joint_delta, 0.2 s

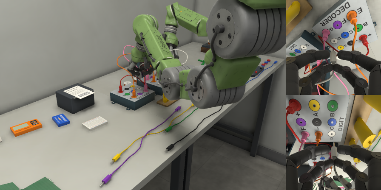R joints 19 42 41 16 146 146 -74, 619 -280 133, -9 44 -89, -100 -7 7, 12, tips 18 -14 131, 18 14 130, -18 8 144, -18 -7 144. L joints -29 27 32 59 149 111 47, 631 -131 134, 35 -29 -89, 61 79 -2, 12, tips 18 14 131, 18 -14 130, -18 -7 144, -18 7 144. Torso joints 671. Base. Camera -97 711 560, 58 -69 -43, -76 -65 0

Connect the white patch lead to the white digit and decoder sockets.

R511476481536555455459500t500500499i500500500m500491496r500508496 L484508478484481464516501t500501499i500500500m500507497r500492496 B500500500
